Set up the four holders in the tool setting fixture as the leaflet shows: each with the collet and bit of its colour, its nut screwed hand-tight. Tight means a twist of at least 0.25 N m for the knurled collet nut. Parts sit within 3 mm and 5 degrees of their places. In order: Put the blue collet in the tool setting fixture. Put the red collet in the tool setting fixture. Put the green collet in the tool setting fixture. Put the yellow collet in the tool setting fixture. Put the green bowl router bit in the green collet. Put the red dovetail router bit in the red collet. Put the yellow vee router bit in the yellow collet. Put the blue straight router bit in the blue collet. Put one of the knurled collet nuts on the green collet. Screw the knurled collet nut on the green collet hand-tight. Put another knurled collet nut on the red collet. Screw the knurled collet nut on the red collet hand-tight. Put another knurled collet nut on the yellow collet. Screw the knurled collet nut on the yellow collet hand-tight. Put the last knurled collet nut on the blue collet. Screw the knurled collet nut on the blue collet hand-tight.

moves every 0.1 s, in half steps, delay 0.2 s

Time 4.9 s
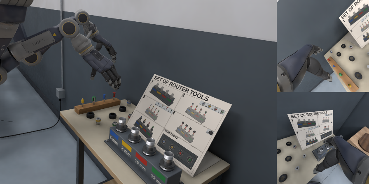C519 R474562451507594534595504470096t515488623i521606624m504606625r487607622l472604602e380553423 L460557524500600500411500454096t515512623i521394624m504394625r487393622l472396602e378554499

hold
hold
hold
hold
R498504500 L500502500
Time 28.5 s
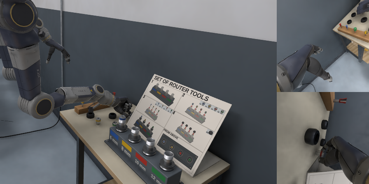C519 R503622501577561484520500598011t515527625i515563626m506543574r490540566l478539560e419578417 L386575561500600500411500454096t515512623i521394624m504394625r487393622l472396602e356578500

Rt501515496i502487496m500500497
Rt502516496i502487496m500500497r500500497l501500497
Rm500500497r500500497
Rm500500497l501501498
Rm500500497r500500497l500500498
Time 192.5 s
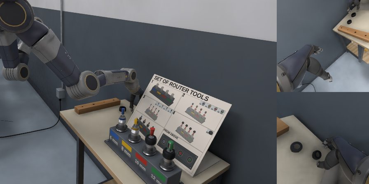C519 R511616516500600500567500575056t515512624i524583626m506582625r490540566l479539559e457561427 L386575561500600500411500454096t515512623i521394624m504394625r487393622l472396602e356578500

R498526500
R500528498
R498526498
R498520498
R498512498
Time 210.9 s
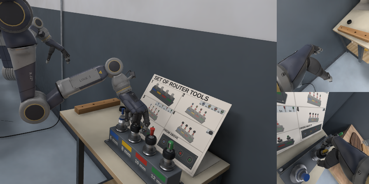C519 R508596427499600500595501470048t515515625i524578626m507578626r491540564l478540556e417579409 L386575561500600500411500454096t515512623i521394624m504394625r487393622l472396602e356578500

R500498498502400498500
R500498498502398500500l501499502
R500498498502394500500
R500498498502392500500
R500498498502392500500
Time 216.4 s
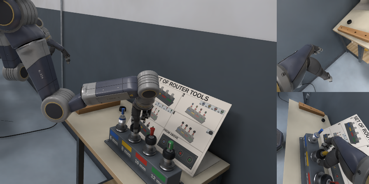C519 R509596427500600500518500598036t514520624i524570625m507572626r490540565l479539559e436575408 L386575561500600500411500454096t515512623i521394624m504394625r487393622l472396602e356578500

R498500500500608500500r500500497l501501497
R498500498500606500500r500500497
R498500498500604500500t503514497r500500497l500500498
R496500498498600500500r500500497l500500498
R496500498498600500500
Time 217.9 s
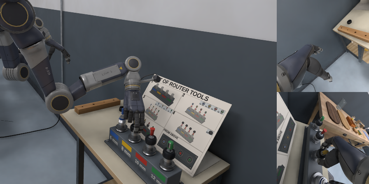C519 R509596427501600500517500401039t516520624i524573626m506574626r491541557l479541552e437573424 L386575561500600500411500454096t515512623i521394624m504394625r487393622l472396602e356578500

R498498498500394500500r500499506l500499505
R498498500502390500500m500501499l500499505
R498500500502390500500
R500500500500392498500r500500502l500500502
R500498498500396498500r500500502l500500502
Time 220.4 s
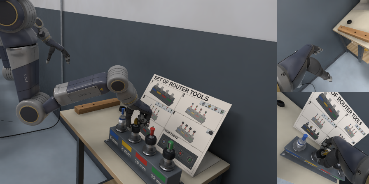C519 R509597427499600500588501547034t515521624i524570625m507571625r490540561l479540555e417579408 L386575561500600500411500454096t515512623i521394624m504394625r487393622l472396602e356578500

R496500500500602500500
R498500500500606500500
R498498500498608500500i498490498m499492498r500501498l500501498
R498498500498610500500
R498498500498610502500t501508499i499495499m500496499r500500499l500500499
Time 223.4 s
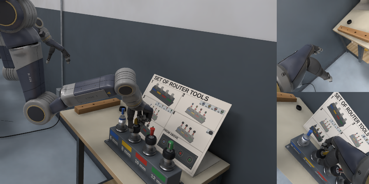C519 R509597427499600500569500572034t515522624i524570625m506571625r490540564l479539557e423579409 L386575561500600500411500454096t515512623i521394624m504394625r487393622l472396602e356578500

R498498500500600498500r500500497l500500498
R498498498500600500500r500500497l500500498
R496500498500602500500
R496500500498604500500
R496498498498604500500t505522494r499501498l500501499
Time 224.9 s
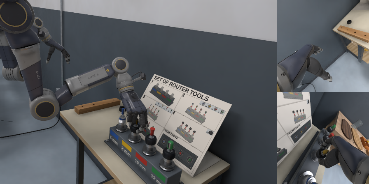C519 R509597427501600500563499423033t511522624i524570626m506571625r490542556l478542551e427577416 L386575561500600500411500454096t515512623i521394624m504394625r487393622l472396602e356578500

hold
hold
hold
Rt512522494m499488496
R498498500500498502500t507511498i499493498m500494498
R498498500500492502500t500499500i500501500m501500500
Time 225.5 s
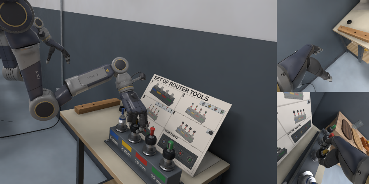C519 R509597427501600500564499423033t512522624i524570626m506571625r490543556l478542551e426578416 L386575561500600500411500454096t515512623i521394624m504394625r487393622l472396602e356578500

R498498500500488502500t500498500i500502500m500502500
R496498502500486500500t500497500i500503500m500503500
R498498500500490500500t500497500i500503500m500504500
Rt501492500i500508500m500508500r500498502l500499502
Rt502493500i499508500r500499503l500499503
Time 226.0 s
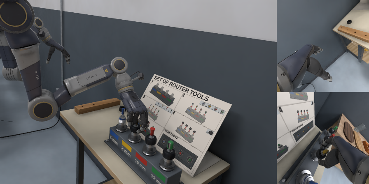C519 R509597427500600500571500430040t512519624i524574626m506574626r490543556l478542551e425578414 L386575561500600500411500454096t515512623i521394624m504394625r487393622l472396602e356578500

R498498498i499505500r500500505l501498506
R498480498t502498501r500499506l500499504
R498458500r500499503l500500503
R498434502t501500500r500500502l500500502
R497420510500494500500r500500502
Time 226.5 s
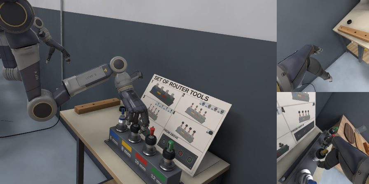C519 R509594427500600500572500430055t514512625i524582626m506582626r490541562l478540556e427577416 L386575561500600500411500454096t515512623i521394624m504394625r487393622l472396602e356578500

R488428537500474500500
R479448568500452500500t500499500m500501500r500500502l500500501
R472472586500444500500r500500502
R470490594500446500500
R468508596500448500500r500499501
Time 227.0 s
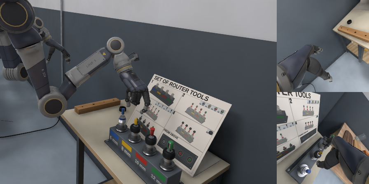C519 R506577438500600500587500450055t515512624i524582626m506582626r490541565l478540558e431576419 L386575561500600500411500454096t515512623i521394624m504394625r487393622l472396602e356578500

R468522596502450500500l501499501
R468530592502452502500
R468534590502454500500
R470536590502454500500
R470538592500454500500
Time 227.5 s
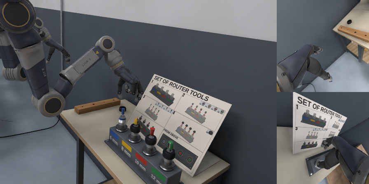C519 R498581465500600500600500496056t514511624i524582626m506582626r490540566l479539560e428577419 L386575561500600500411500454096t515512623i521394624m504394625r487393622l472396602e356578500

R474540590500456500500
R478544590502456500500
R486546589502454500500
R490548589502454500500
R496550588502456500500
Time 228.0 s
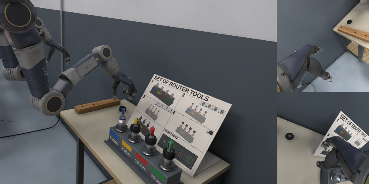C519 R490593490500600499592501539056t514511624i524582626m506582626r490540566l479539560e429576422 L386575561500600500411500454096t515512623i521394624m504394625r487393622l472396602e356578500

R500552588502456500500
R504552586502454500500
R506552582504456500500
R507546572504462500500
R506536558502470500500
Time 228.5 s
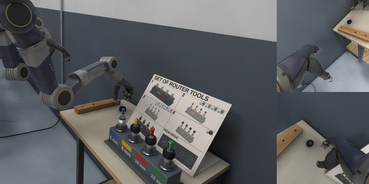C519 R490607515500600499567501574056t514511624i524582626m506582626r490540566l479539560e436571430 L386575561500600500411500454096t515512623i521394624m504394625r487393622l472396602e356578500

R505526544502484500500
R504520532
R501510516502500498500
hold
hold
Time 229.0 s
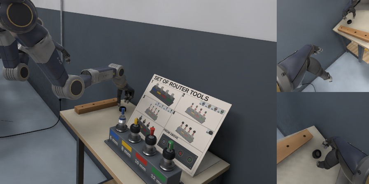C519 R491616529500600499552501585056t514511624i524582626m506582626r490540566l479539560e441566438 L386575561500600500411500454096t515512623i521394624m504394625r487393622l472396602e356578500

R502498496
hold
hold
R502498498
R502498496
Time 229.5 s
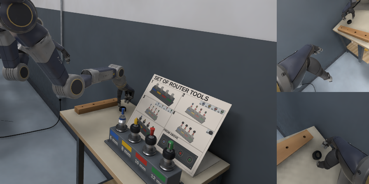C519 R491616529500600500553500585056t514511624i524582626m506582626r490540566l479539560e441566438 L386575561500600500411500454096t515512623i521394624m504394625r487393622l472396602e356578500

hold
hold
hold
R500510498
R500520498
R498526498
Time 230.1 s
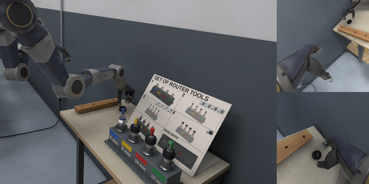C519 R492616529500600500553500585056t514511624i524582626m506582626r490540566l479539560e441566437 L386575561500600500411500454096t515512623i521394624m504394625r487393622l472396602e356578500

R498528498
R498528496
R498522498
R498512498
hold
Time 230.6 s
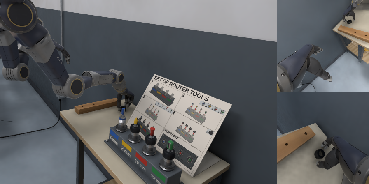C519 R492624529500600500553500585056t514511624i524582626m506582626r490540566l479539560e441566438 L386575561500600500411500454096t515512623i521394624m504394625r487393622l472396602e356578500

hold
Rt501504500i500496500m500495500
Rt501505500i500495500
Ri500495500m500495500
Rt500504500i500494500m500494500
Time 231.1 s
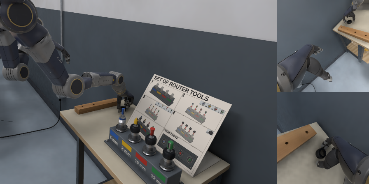C519 R491625529500600500553500585051t515513625i524580626m506580626r490540566l479539560e441566438 L386575561500600500411500454096t515512623i521394624m504394625r487393622l472396602e356578500

Rt500504500i500494500m500494500
Rt500504500i500494500m500494500
Rt500504500i500499500m500494500
Rt500499500m500494500
Rt500503499i500496499m500498499
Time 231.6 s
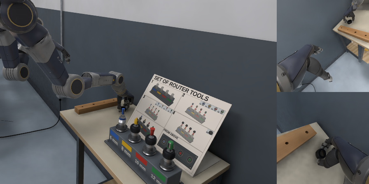C519 R491625529500600500553500585037t515519625i524572626m506571626r490540566l479539560e441566438 L386575561500600500411500454096t515512623i521394624m504394625r487393622l472396602e356578500

Rt500510498i500493499m500496498r500501498l500500498
Rt500512498r500500497l501500497
Rt500510499r500500497
Rt501511499i499495499r500500497l501501497
Rt502512498i499494498m500495498r500500497
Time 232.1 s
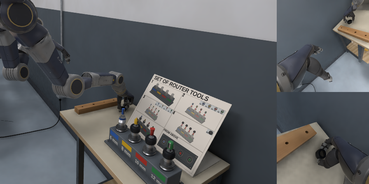C519 R491625529500600500553500585035t515519624i524570626m506569625r490540564l479539557e441566438 L386575561500600500411500454096t515512623i521394624m504394625r487393622l472396602e356578500

Ri499493498r500500497l500500498
Rt502513497r500500497l500500498
Rl500500498
Rr500501497l500501498
Rt501514498m500494498l500501498
hold
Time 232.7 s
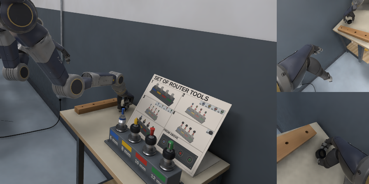C519 R491625529500600500553500585034t515520624i524570625m506569625r491540559l479540553e441566438 L386575561500600500411500454096t515512623i521394624m504394625r487393622l472396602e356578500

Ri499492498r499501499l500501499
Rt501515497
R498498500r499501499
Rr500501499
Rt502516497m500493498
R500486494500498500500r500501499
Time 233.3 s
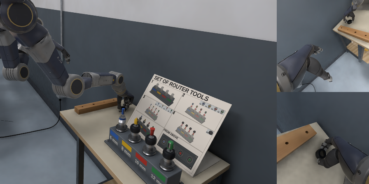C519 R491625529500600500553500585034t515520624i524570625m506569625r490542556l478541551e441566438 L386575561500600500411500454096t515512623i521394624m504394625r487393622l472396602e356578500

R499466488500496500500t502517496i498491498
R500450470500488500500
R500440444500474502500
R503434424500466502500
R504434412500466500500
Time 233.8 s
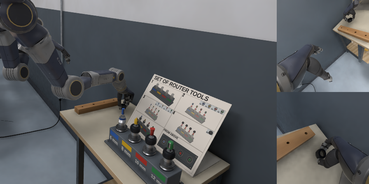C519 R491619526501600500549500587034t516520624i524570625m506569625r490543556l478541551e441568435 L386575561500600500411500454096t515512623i521394624m504394625r487393622l472396602e356578500

R504436406500466500500
R503438404500466502500
R503440404498466502500
R505442403498466502500
R505442401498466502500
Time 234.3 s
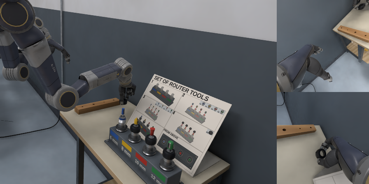C519 R492600500501600501516499599034t516520624i524570625m506569625r490543556l478541551e440573421 L386575561500600500411500454096t515512623i521394624m504394625r487393622l472396602e356578500

R507442401500466502500
R507444399500466502500
R507446399498466500500
R507452399498466500500
R505460395498466502500e537482459
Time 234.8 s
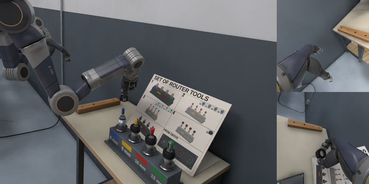C519 R494585474501600501485499599034t516520624i524570625m506569625r490543556l478541551e445571415 L386575561500600500411500454096t515512623i521394624m504394625r487393622l472396602e356578500

R503476400498466502500e536482437
R502492412498468502500e531480420
R499508432500474502500e519484427
R497522456500480502500e505492454
R497520478498488502500e499498480
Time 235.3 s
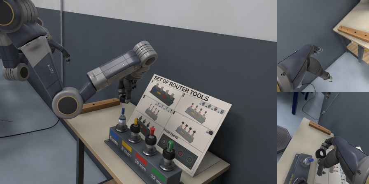C519 R495578449501600500456500590034t516520624i524570625m506569625r490543556l478541551e452567398 L386575561500600500411500454096t515512623i521394624m504394625r487393622l472396602e356578500

R497508492
R498500498500498500500
hold
hold
hold
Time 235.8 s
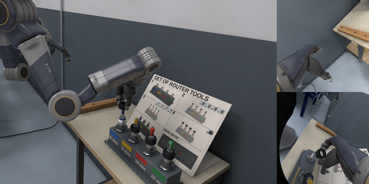C519 R495582445500600500448500586034t516520624i524570625m506569625r490543556l478541551e452567396 L386575561500600500411500454096t515512623i521394624m504394625r487393622l472396602e356578500

R498510502e497500492
R498524504e495500482
R498536502e493500480
R498540498e491502481
R498536498e489504489
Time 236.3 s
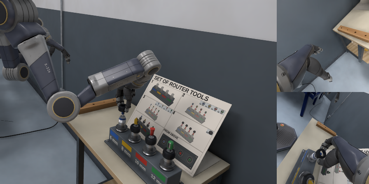C519 R495587445500600500448500586034t516520624i524570625m506569625r490543556l478541551e451567393 L386575561500600500411500454096t515512623i521394624m504394625r487393622l472396602e356578500

R498528500
R498524498t500517496
R496520498
R496510498
hold
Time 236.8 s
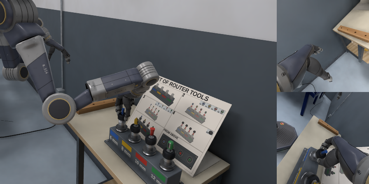C519 R495595445500600500448500586034t515521624i524570625m506570625r490543556l478541551e448568392 L386575561500600500411500454096t515512623i521394624m504394625r487393622l472396602e356578500

hold
R498498498500546500500t502516497
R498500498500592498500
R498500498500608498500t502514497i499491498
R498500498500608500500
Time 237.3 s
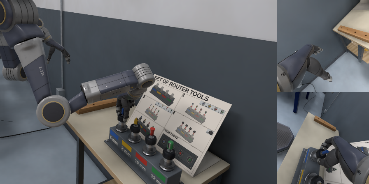C519 R495596445500600500480500598034t514521624i524570625m506570625r490543556l478541551e439573393 L386575561500600500411500454096t515512623i521394624m504394625r487393622l472396602e356578500

R498500498500608500500
R498500498498608500500
R496500500498608500500t504514498
R496500500500608500500
R496500500500604500500m500493498
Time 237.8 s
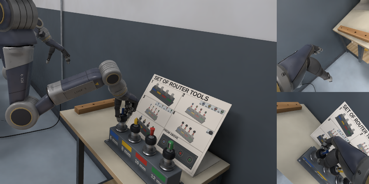C519 R495596445500600500574501568034t514521624i524570625m506570625r490543556l478541551e413579403 L386575561500600500411500454096t515512623i521394624m504394625r487393622l472396602e356578500

R496500500498600500500t504513497
R496500500498598500500
R496500502498598498500e573498487
R496500502498600500500
R498500500498604500500t503512498i498492499
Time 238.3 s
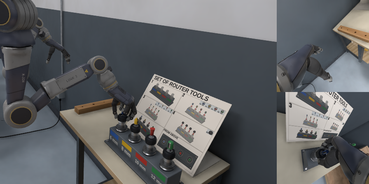C519 R495596444500600501599500488034t515521624i524571625m506570626r490543556l478541551e412579403 L386575561500600500411500454096t515512623i521394624m504394625r487393622l472396602e356578500

R498500502498586500500t501506499i499496499m500497499
R498498502498554500500t499500500i500501500m500501500
R498498502500532502500t500499500i501502500m500502500e511496537
R500496502500524502500t501498500i500503500m500503500e482502555
R498498500500522500500t501497500i500504500m500504500e472502560
